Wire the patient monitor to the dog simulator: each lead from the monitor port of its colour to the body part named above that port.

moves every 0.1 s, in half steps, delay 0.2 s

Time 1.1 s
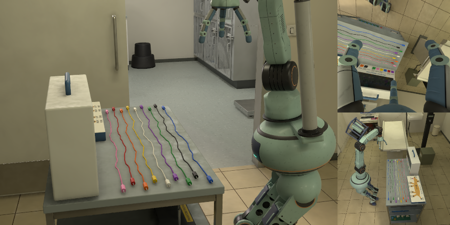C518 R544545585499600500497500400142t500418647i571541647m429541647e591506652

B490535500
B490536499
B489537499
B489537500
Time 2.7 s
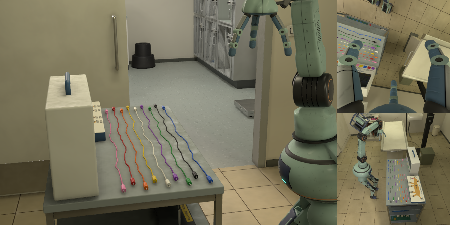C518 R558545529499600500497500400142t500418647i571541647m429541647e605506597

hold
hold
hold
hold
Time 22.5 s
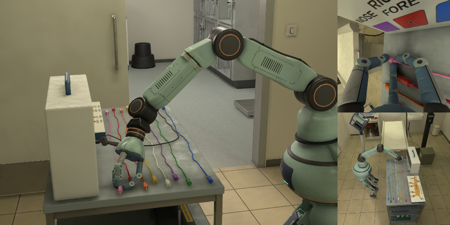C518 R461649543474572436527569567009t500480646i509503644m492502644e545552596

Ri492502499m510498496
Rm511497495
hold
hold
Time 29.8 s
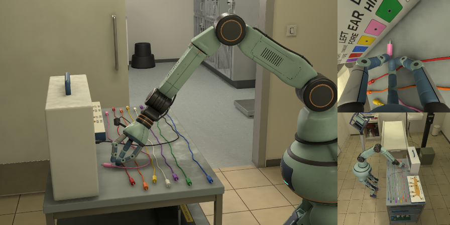C518 R454649586444572459558570543005t500480646i505507645m500496640e551542610

Rt500499500m486512506
R500498500i507504502
R500488500i506504502
R500476500m498503501
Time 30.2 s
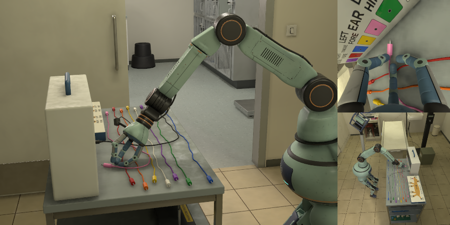C518 R454648586444572459558570543019t500481647i514507645m485507646e551542610

R500470500500504500500i501501501
R501472497500510500500i499500500m499500500
R502484493500518500500i498499500
R501494491500528500500
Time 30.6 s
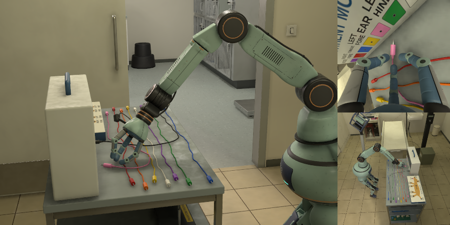C518 R454643586443572460559570541025t500481647i519511647m483510647e553538610

R503500491502532499500
R503500491502534499500
R502500493500530500500
R502500493500522500500
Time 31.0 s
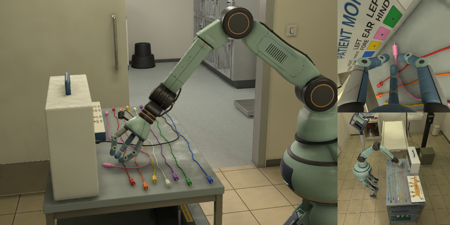C518 R455642584436572473566570528023t500481647i517510647m483509647e556535605

R501500496500520500500
R503500495500518500500
R501500497499512498500
hold
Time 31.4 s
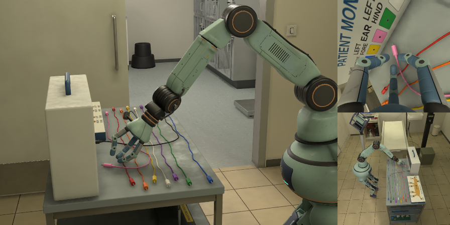C518 R455642583432572484570570516023t500481647i517510647m483509647e557535601

R498500501
hold
R500500500
hold
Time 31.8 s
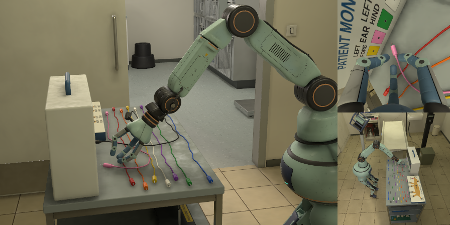C518 R455642583432572486571569514023t500481647i517510647m483509647e557535601

R501500502t500496500i503502500m497502500
R501500504501496502500
R504498505501490502500t500497500
R508498506500484500500
R508500506500484500500
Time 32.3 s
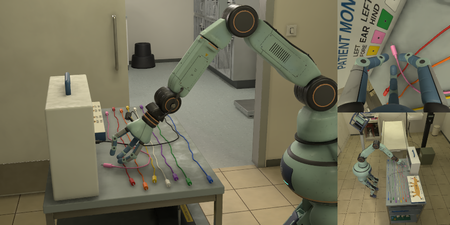C518 R455642584432572485570570515029t500477647i519511647m481511647e557534602

R508500506500486500500
R505500503500490500500
hold
hold
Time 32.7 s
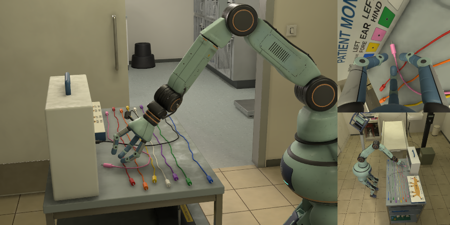C518 R457642585434572478568570523030t500477647i520512647m480511647e558534604

hold
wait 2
R486508496
R472518490500498500500
R467526488
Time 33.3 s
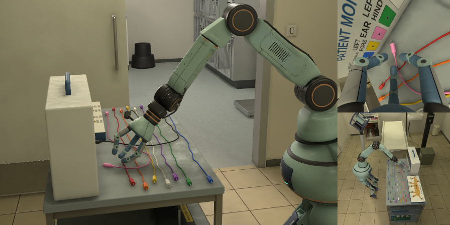C518 R457642584434572477568570524030t500477647i520512647m480511647e557535604

R472526490
R481524494
R488520496
R493514498
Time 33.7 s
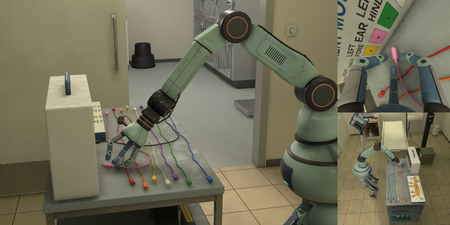C518 R450647582435572477568569524030t500477647i520511647m480511647e552541603

Rm499503501
Ri502505502m499505502
Ri503506502m498506502
Ri490497501m510497501
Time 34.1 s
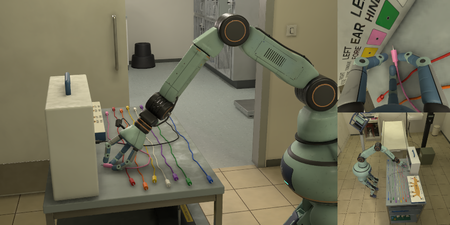C518 R450648582434572476567570524026t500477647i518508645m481508645e551542603

Ri484495497m516494497
Rm515495496
Ri493500499m507500499
Ri498502501m504503500
hold
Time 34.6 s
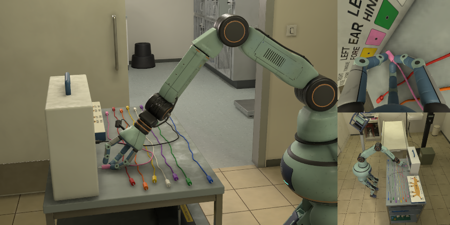C518 R449649582434572477568570524012t500477647i509503645m490503645e551542603

Ri499502501m505502500
hold
hold
hold
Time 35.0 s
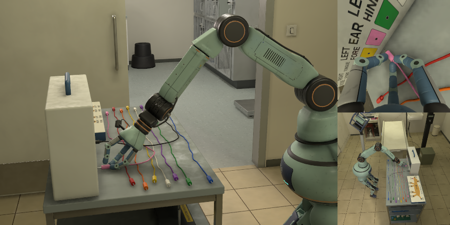C518 R449649582434572476567570524012t500477647i509503646m491503646e551542603

R503488501497500499500
R504470501493502498500
R505456503484504497500i495499498m506499498
R506456504479506494500i491497497m508497497
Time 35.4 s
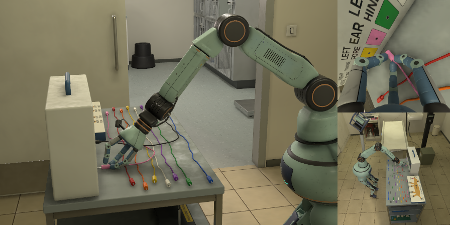C518 R450647582435572475568570523013t500477647i511505647m492505647e552540603

R505474503485504494500i489496496m510496496
Ri488496496m511496496
R500500500i488496495m513496495
Ri488497496m513497495
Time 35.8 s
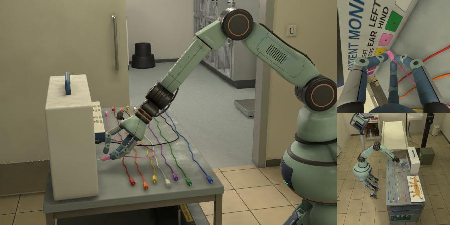C518 R451640582436571470571570513012t500477647i509503647m492503647e555537605

hold
R506498506495502497500
R515496514491504497500
R523492524484504495500
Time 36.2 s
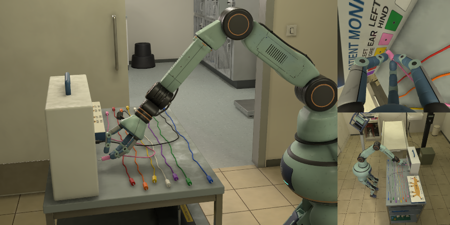C518 R451640582436571469571569513011t500477647i509502649m493502648e555537606

R525492530479504494500
R505500522479506494500
R484510509481506494500
R473514501488502496500
